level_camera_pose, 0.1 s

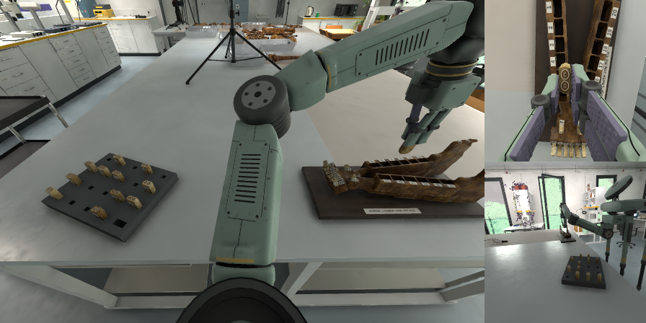R 420 254 365, 22 98 1, 8 -1 -100, 13. Base. Head -1 43. Camera 451, 0 68 73, 100 0 0
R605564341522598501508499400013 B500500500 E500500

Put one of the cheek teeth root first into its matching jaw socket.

R619564344522597503511500401008
